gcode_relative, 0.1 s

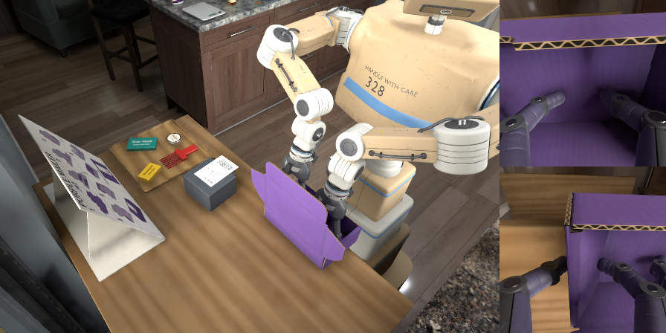R 435 -59 34, 29 5 -96, 0 100 5, 28, tips 0 -21 145, 0 23 145. L 447 75 19, 24 0 -97, 1 100 0, 39, tips 0 28 146, 0 -28 146. Base. Camera 944 376 830, -46 -54 -71, -77 64 1

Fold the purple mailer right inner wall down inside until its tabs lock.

T1 G91 G1 X0.0 Y-0.3 Z0.0 A0.0 B0.0 C0.0 S8.9
T1 M100 (thumb) 0.0 1.1 0.0
T1 M100 (index) 0.0 -1.2 0.0
T2 G91 G1 X0.0 Y0.0 Z0.0 A0.0 B0.0 C0.0 S50.5
